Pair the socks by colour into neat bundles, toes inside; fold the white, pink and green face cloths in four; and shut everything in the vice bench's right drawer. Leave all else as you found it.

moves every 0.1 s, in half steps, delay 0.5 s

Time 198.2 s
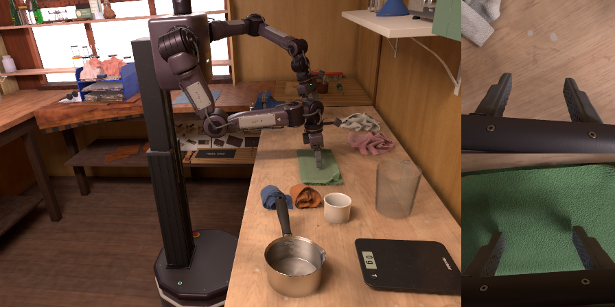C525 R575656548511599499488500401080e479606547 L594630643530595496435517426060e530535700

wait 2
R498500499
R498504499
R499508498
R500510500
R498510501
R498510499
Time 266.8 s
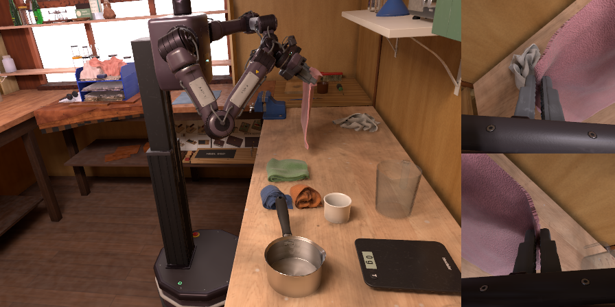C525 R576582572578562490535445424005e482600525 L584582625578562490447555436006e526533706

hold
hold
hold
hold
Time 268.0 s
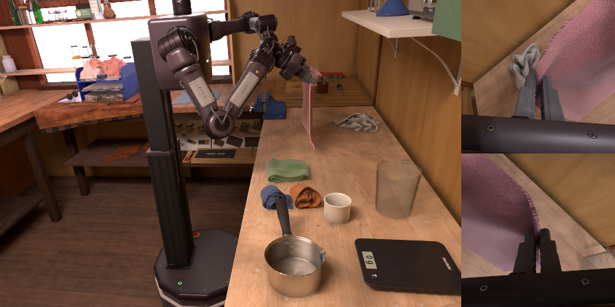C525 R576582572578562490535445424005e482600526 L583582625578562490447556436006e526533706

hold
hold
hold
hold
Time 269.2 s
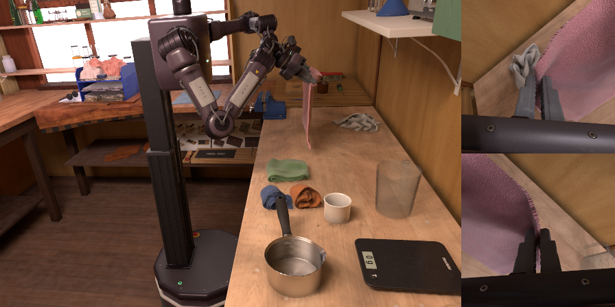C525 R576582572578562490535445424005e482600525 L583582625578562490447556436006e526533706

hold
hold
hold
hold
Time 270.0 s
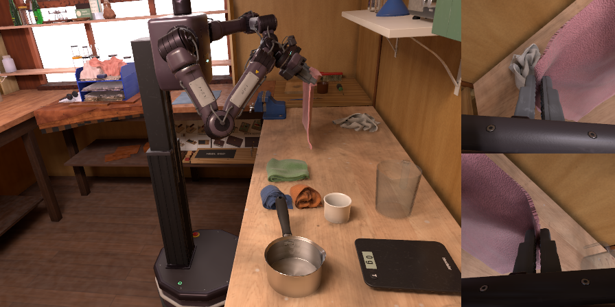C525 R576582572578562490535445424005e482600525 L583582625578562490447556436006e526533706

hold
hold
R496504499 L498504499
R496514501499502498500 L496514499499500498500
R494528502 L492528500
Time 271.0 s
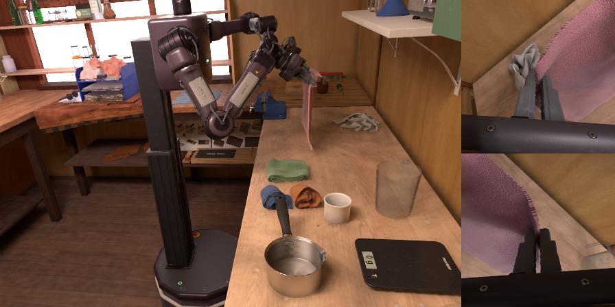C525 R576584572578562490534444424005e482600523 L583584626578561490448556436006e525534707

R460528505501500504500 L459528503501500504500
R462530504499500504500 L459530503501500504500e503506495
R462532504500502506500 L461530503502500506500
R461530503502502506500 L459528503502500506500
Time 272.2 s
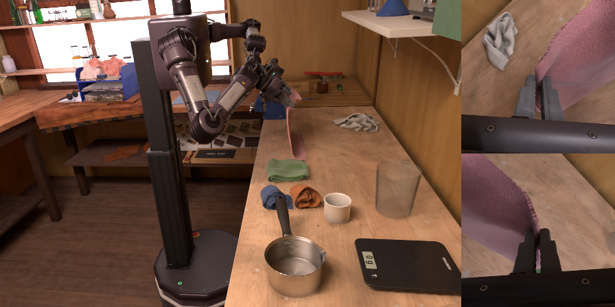C525 R555606575573568490538448423005e473594506 L562606628572568490443552436006e526540706

R460534505503500510500e479506500 L460532505503500510500e510500485
R460534505501500510500e478516504 L460534505501500510500e506510490
R460532507501500512500 L460532505501500510500
R460532507503500512500 L460530505501500512500
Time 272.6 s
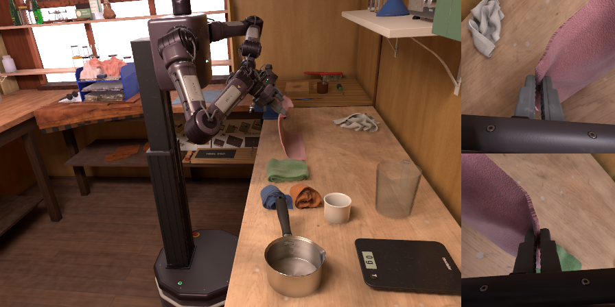C525 R545614576568573490541451423005e469592503 L553614630568573491440549437006e530537701

R460534505503500512500 L460532505503500512500
R464532504501498510500 L462530504503500512500
R472524504500500508500 L471524502500500508500
R482516503502500506500 L482514501499500504500
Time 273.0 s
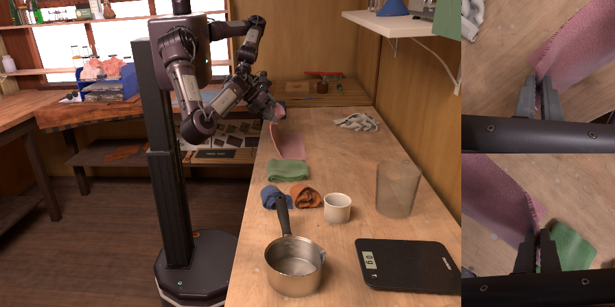C525 R538621577563577491544455423005e467593502 L545621631563577492437545437006e531537698

L490506501
R496500501
L498498499
hold
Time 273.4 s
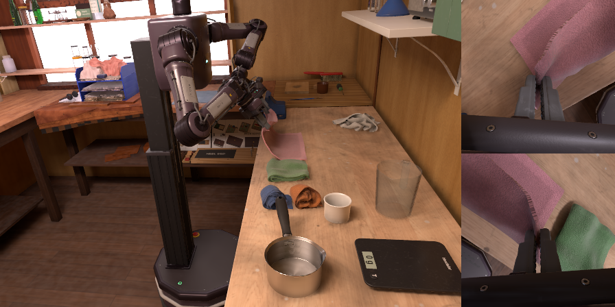C525 R530628578556582492548460422005e462593501 L537628632556582493433540438006e532542696

hold
hold
R496500501
R497502503
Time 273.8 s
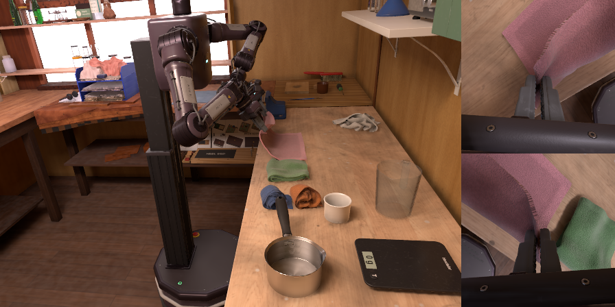C525 R528630578554584493549462422005e461594502 L535630632555584493432539437006e531543697

hold
R498500501
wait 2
R502502501501500502500 L502502499501500502500
R509506502499500504500 L508506500501500504500
R519512501500500506500 L519510501502500508500
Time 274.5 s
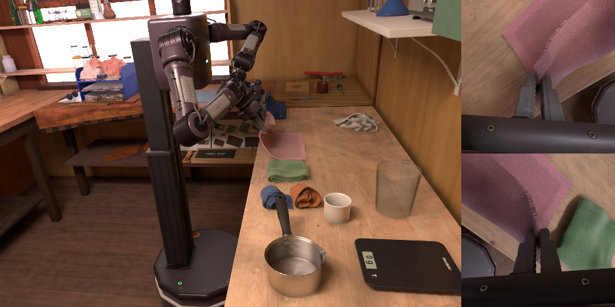C525 R528630579554584493549461422005e462594502 L535630632555584493432539437006e531543697

R527516499502500508500 L527514501501502510500
R531518498503498510500 L533516499501502510500
R532516495500498508500 L534516497500500508500e496490507
R532516495500500508500 L534514495500500508500
R534516495502500508500 L534514495500500508500
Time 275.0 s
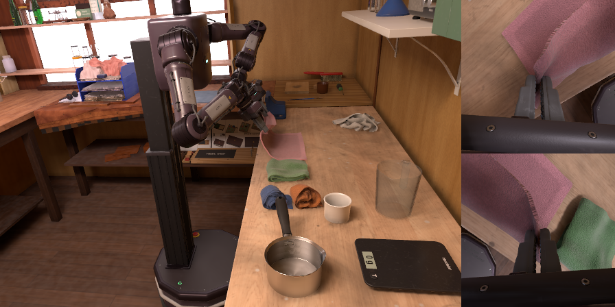C525 R530631579552585493550462422005e459597506 L537631632553585494431538438006e530542700

R532516495502500508500 L532516495502500508500
R530516496500500508500 L532518495502500508500
R529518494500500508500 L532518495500500508500
R529522494502500508500 L531520498501500510500
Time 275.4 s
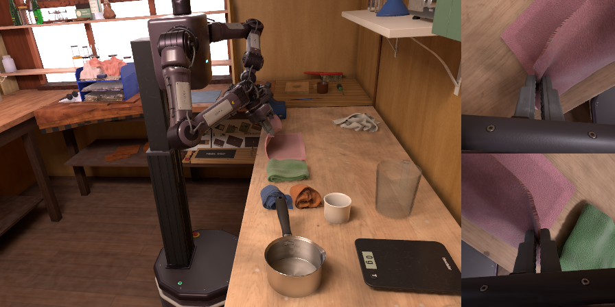C525 R537635578546588494553467422005e453604517 L545635632546588494429533438006e528540703

R528522496503500510500 L528522496501500510500
R526522497501500510500 L528524496501500510500
R526524495501500510500 L526524497501500510500
R526526495501500512500 L526524495501500512500e513504473
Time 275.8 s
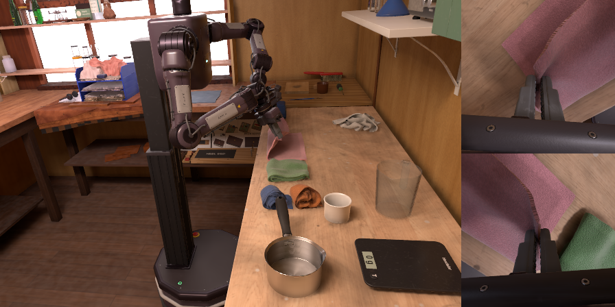C525 R544639577541591494555471422005e453608526 L552639631541591495427530439006e529541701

R524528495502500514500 L526526495501500512500
R522528496502500514500 L524528497502500514500
R520530497502502516500 L520530498502500516500
R518528497503500518500 L516528498503500518500
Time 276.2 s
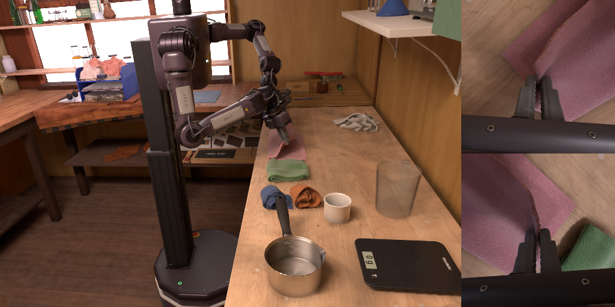C525 R551645576533594495557476421005e457610537 L560645630533594496424523439006e531543698

R510520499504500513500 L512520497502500514500
R504512499502500508500 L506512498502500508500
L500504500
hold
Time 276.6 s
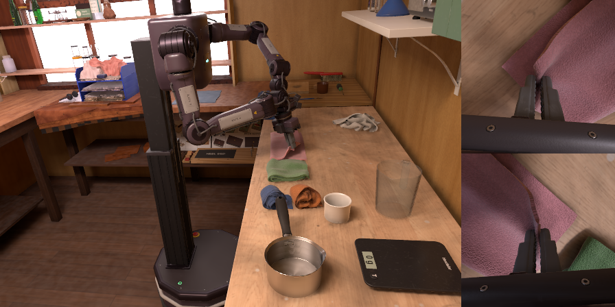C525 R557651575523597496559483421005e463610545 L566651629523597497422516439006e533545693

hold
hold
hold
hold
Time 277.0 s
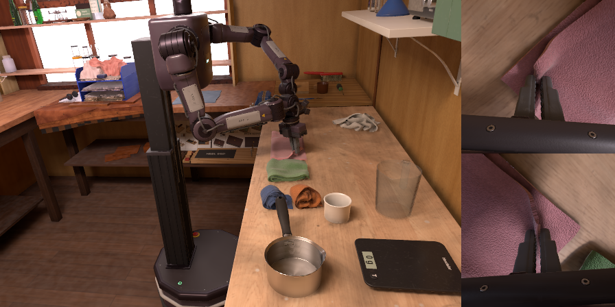C525 R560656575514599498560490421005e467610550 L568656629514599498421510439006e535547689

hold
R499498498
R499498496
hold
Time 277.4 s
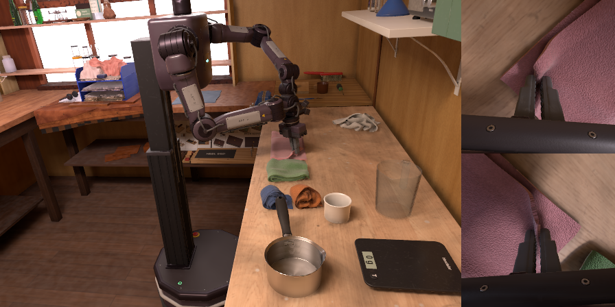C525 R559656575514599498560490421005e467610549 L568656629514599498421510439006e535547689

hold
L498500499
hold
R498500499501500502509 L498498499500500500497
R499500498 L498498501
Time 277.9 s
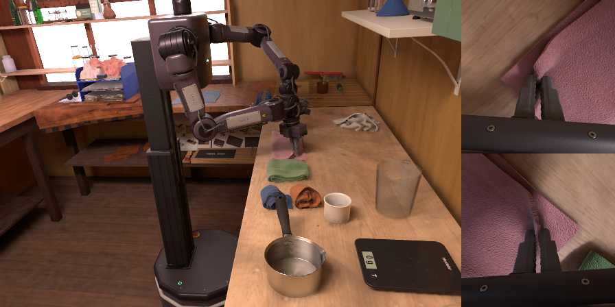C525 R560656575514599498560490421005e467610549 L568656629514599498421510439006e535547689

R501498496500500500510 L500498500500500500506
R502498493500500500500 L501500502
R504500493501500502512 L501500502501500502518
R502500493 L501500502
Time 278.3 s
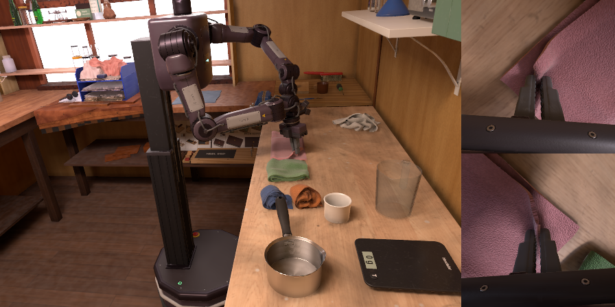C525 R560656575514599498560490421005e467610549 L568656629514599499421510439006e535547689

R502500493501500502511 L502498501501500502520
R502500493501500502500 L503498503
R504498491501500502511 L503498503498500501510
R504498491501500502500 L503498503499500502500
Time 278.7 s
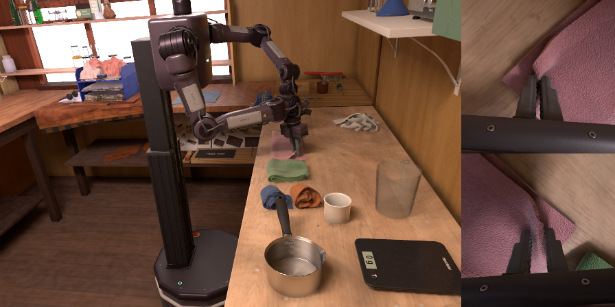C525 R560656574513599498560490421022e467610550 L569656630514599498421510439005e535547689

R502498493501500502500 L503500503
hold
hold
Re497502497
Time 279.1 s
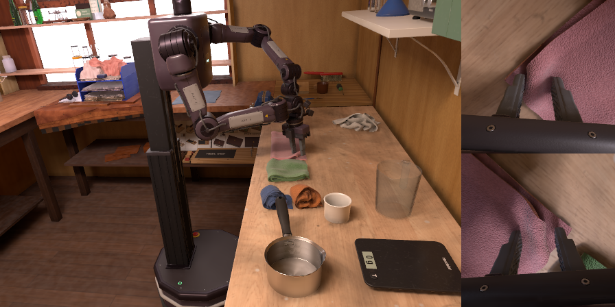C525 R562656572511599498560492421050e469609551 L570656630512599498421509439041e535547689

hold
R496500499500500500511 L498496501500500500508
R501498496 L503498503
R506498492 L508498506501500502500
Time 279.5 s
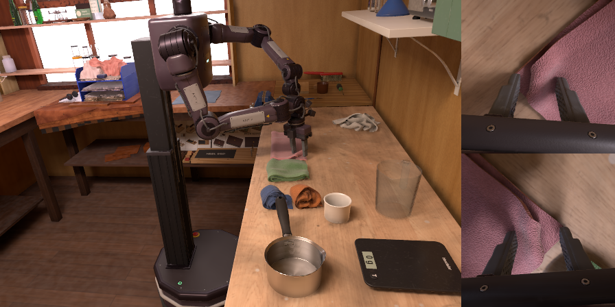C525 R562656571510599499561493421050e470609551 L571656631511599498421508439041e535547688

R506490490500502500500 L511490509501502504500
R504480493502504499500 L511478509501506504500
R501472496501506498500 L508472506501508504500
R499470496501506498500 L506470507501510502500e503480497
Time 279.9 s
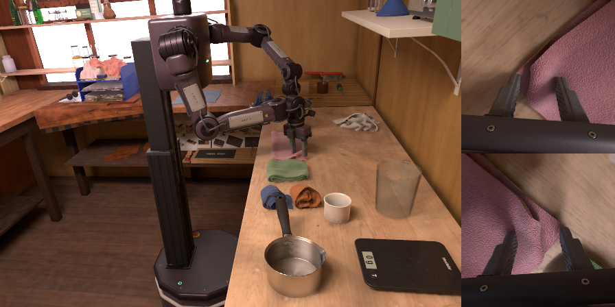C525 R562656571510600499560493421050e469609551 L571656631511599498421507439041e535547689

R497476497e507498494 L503474503500508500500e503480497
R499484496500502500500 L501484502500504500500
R497494497500502500500 L500492500501502502500
hold
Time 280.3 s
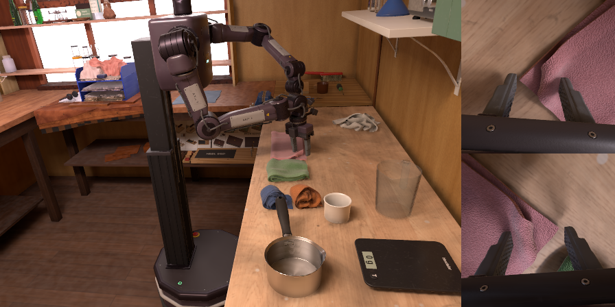C525 R564653570510600499559493419061e470609551 L573653633508600498419506442049e535546689

R498498501 L498498499
hold
hold
hold
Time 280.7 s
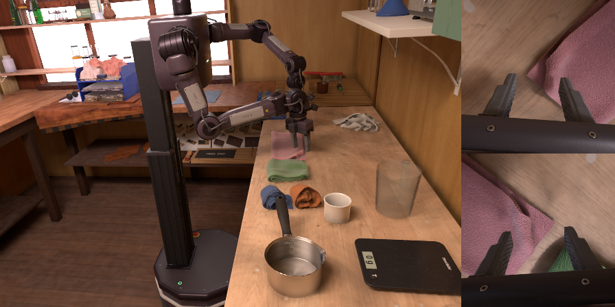C525 R564649569511599499556493418061e470609551 L574649634507600498416505446049e535542689

hold
R498500499
hold
hold
hold
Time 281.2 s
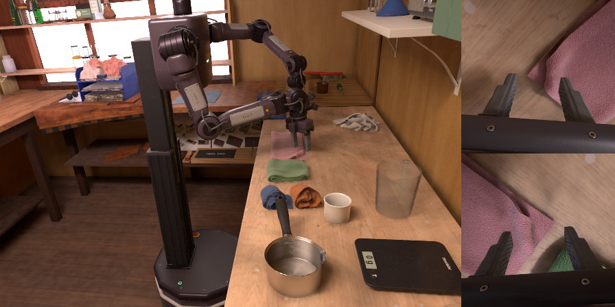C525 R564649569511599499556493418061e470609551 L574649634507600498416505446049e535542689

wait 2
Re512496490
hold
Re517496493
R498498499e521494494
Re522494496
Re522492498
Re525492499
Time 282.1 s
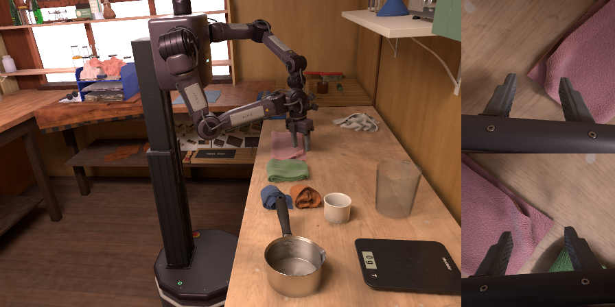C525 R564649569511599500556494418061e471609549 L574649634507600498416505446049e535542689

Re525490499
Re527490501
Re528488503
Re528488503
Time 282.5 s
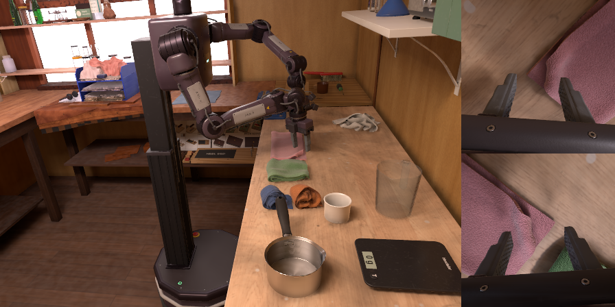C525 R564649569511599500556494418061e474608548 L574649634507600498416505446049e535542689

hold
hold
hold
R496498499501502498500 L498496499500506500500
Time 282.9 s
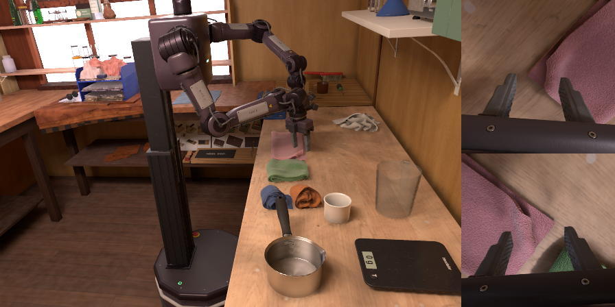C525 R564649569511599500556493418061e480606547 L574649634507600498416505446049e535542689

R494498500503502495500 L499496496500512500500
R488498503507504494500 L500494492501520502500
R487498504510508491500 L501490489503528503503
R487498504511510489500 L501490487502532501500
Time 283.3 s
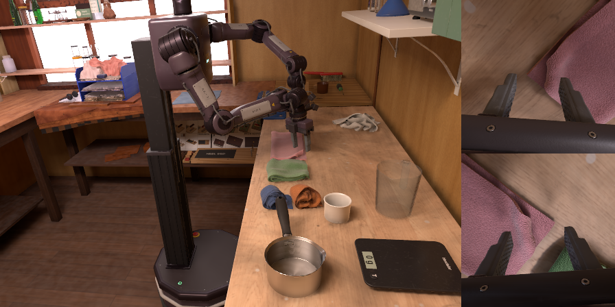C525 R564649569511599499556494418061e481605547 L575649634507600498416505446049e535542689

R487498504511510489500 L501492487501534502500
R485498506509510489500 L499492490503534503500
R485500506507508490500e460506542 L499492488503530503500
R490500501e467506522 L500494492500518500500
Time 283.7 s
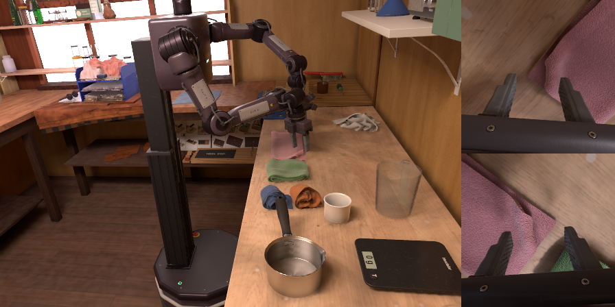C525 R563649570514599503554494416061e477607549 L575648633505600498410504456049e536540687

R495498497501502498500e480504502 L499498496500506500500
Re486504496
Re488504493
Re488502495
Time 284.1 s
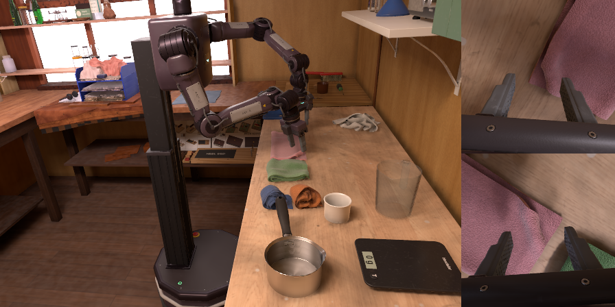C525 R560649571522597509548497412061e470609556 L575647631503600498402502478052e537539685

Re489500497
R496500501501502498500 L498496499500504500500
R491500505505506495500e479502512 L496496493500518500500
R488498508506508492500e470500519 L499494488502528501500
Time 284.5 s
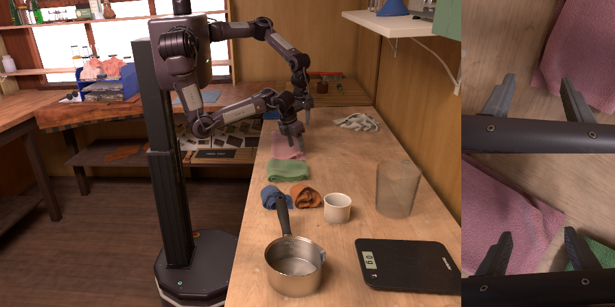C525 R559649571525596510546497411061e462610557 L576646630502600499401502486052e538539683

R486498508506510492500 L498494486502532501500
R486498508506510492500 L498494484502534499503
R486500508504510493500 L498496486502534499500
R486500510503510495500 L498496486501534502500e508488475
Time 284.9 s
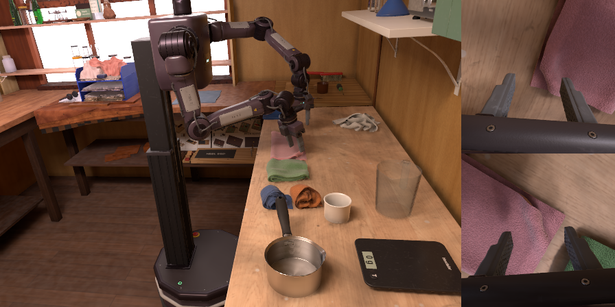C525 R559649571526596510545497411061e460611556 L576646630502600499401502487052e538538683

R486498510503512495500 L496496485501532502500
R484500511501512498500 L495496483500532500500
R484500511502510499500 L496498485500534500500
R485500513500510500500 L496500485500534500500
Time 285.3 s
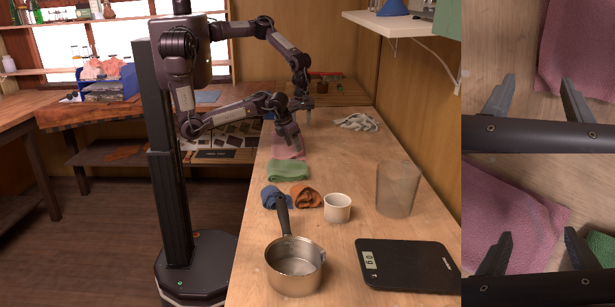C525 R556649573532594512538499407061e451610561 L576645626501600500401501514052e539536679

R485500514500512500500 L493500483500532500500
R485498514500514500500 L493498483500532500500
R482498517500514500500 L493498483500532500500
R483500519500512500500 L493500483500532500503
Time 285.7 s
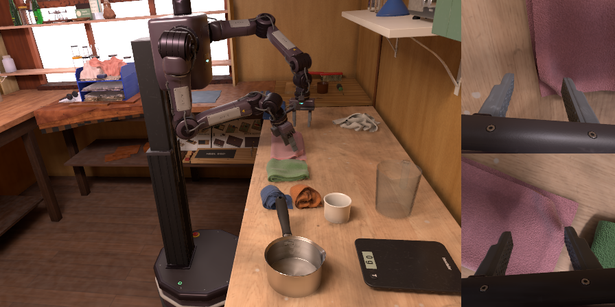C525 R554649576536593511529500404061e448611560 L575645623500600500408500539055e540534674

R483500521500512500500 L493502483498534501500
R483500521500514500500 L493502481498534501500
R484500523500514500500 L493502481498532501500
R484500525501514502500 L490502480500532500500e501510483
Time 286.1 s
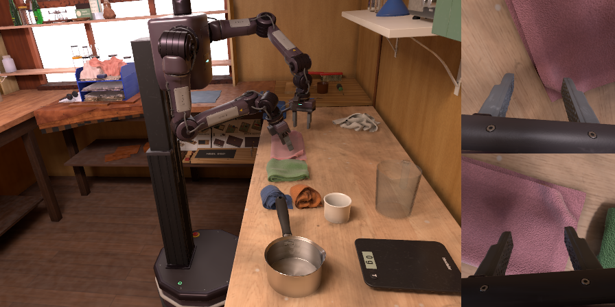C525 R551649579537593507520500402061e448611555 L574645620500600500421500561055e540533671

R484500525501514502500 L490502480500534500500e501510483
R485500527500512500500e536498482 L491504482499534502500e501514483
R485500527500512500500e541498474 L490504480499532502500e501516483
R487502527501512502500e542494478 L488504479500532500500e500510479
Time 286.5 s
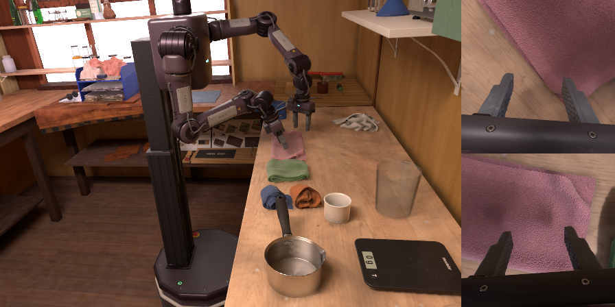C525 R547649584538593503510500400061e452611550 L573646616499600499439500579058e541532667

R491502527501510502500e539492485 L490504478500532500500
R491502527501508502500e537492492 L490506478500534500500
R492502529501508502500e533494499 L490508478500534500500
R494504531501508504500e525494509 L489512476500532500500e499516475
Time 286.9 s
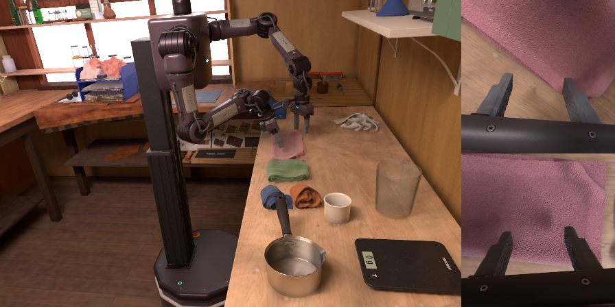C525 R544650590537593500500500400061e460611545 L572647612497600499462500592058e541535664

R497510534501506510500e516498527 L487524477499532498500e499530475
R497514532502504516500e506502538 L485534477499530498500
R496512524504502513500 L489528484499522498500
R497508513502502508500 L493516490499512498500
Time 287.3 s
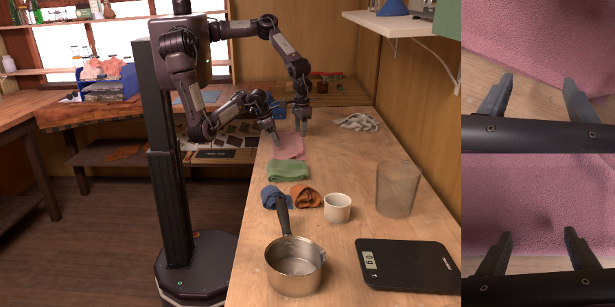C525 R543651596536593497492500400061e469609542 L570648607497600500487500599058e541535659

hold
R498498501 L496500499
hold
hold
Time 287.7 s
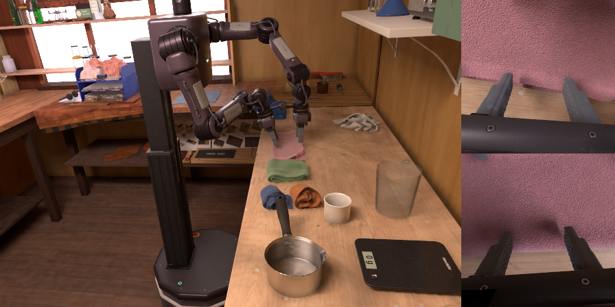C525 R542654603528596496487500401061e471609547 L568654601497600500510500599058e541540654

hold
hold
hold
hold
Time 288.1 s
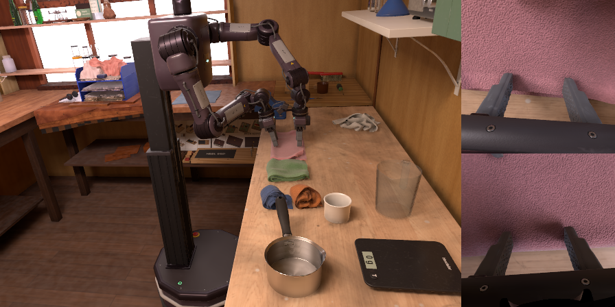C525 R542655604526597496487500401061e471609549 L567656601498600500513500599058e541540653

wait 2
R500502500 L498502501
R500504500 L498506501
R500506500 L496508501
R499506498 L496508501
R498506499 L498506501
R500506500 L498506501
R500506500 L498506501
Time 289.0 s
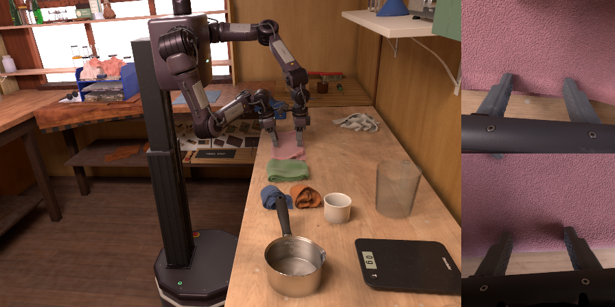C525 R543655604526597497487500401061e471609550 L567657601498600500513500599058e541541653

R500506500 L498506501
R500506500
R500506500500500500493 L498504501500500500495
R501506498 L498506501
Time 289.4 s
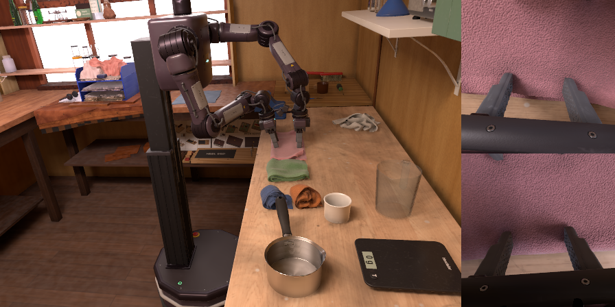C525 R543657604526597497487500401061e469609551 L567658601498600500513500599058e541542653

hold
R499506498
hold
R499506498
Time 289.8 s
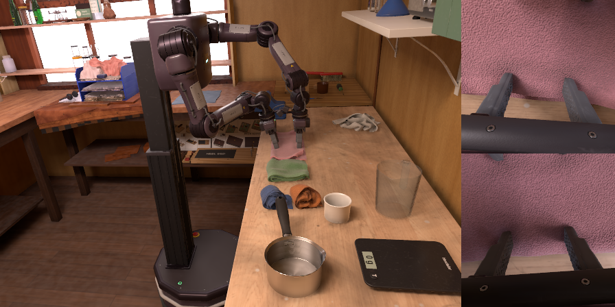C525 R543658604526597497487500401061e468609552 L567658601499600500513500599058e541542653

R499506498500500500492 L498506501500500500492
hold
hold
hold
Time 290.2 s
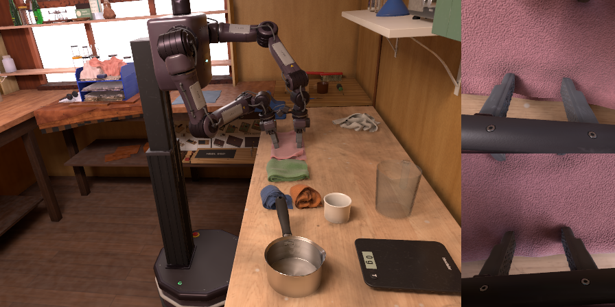C525 R543658604526597497487500401054e467610553 L567658601499600500513500599054e540542653

R499508498498500501493 L496504501500500500493
hold
R498506499 L498506501
hold
R497506497500502500493 L496506501500500500493
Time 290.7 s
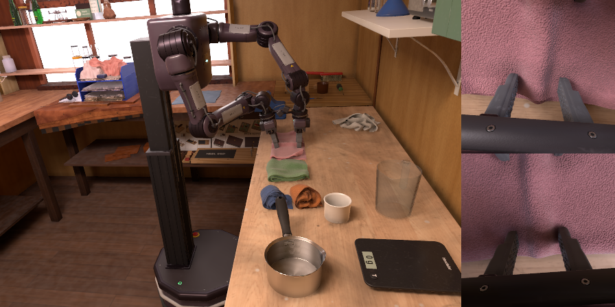C525 R544658604526597497487500401047e467610553 L567658601499600500513500599046e540542653

hold
R497508497500500500500
hold
R497506497500500500493 L498506501500500500492
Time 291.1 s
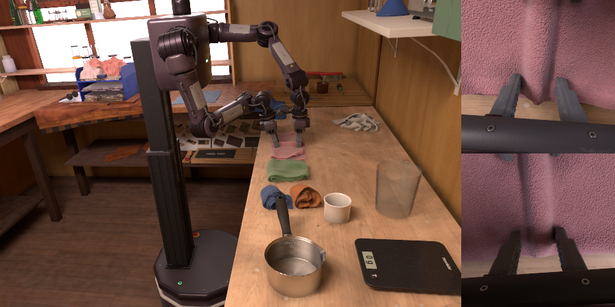C525 R544658604526597496487500401040e468609553 L567658601499600500513500599040e541542653

hold
R499508498 L498508501
hold
R498506499498500501492 L498506501501502502493
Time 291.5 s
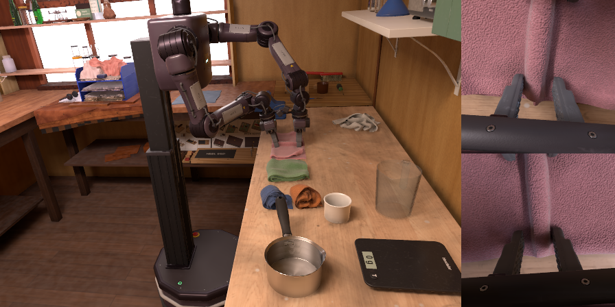C525 R544658604526596497487500401034e467610553 L567658601499600500513500599034e541542653

hold
R499508496 L498508501500500500500
hold
R497508497500502500490 L496506501500500500490
